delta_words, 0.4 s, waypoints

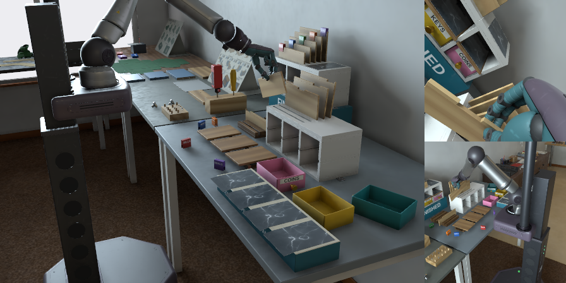R 203 366 1592, 33 90 -28, 90 -21 38, 1, tips 16 37 124, 24 53 125, 7 53 125, -10 42 56, -22 42 51. Base. Camera 630, -1 36 93, 100 3 0

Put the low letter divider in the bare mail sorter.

R right 50 down 1 near 97 tipaway 12 ccw 1 tipleft 2 close 1t501516494i498494497m499492496r499500501l500500500 B500500500
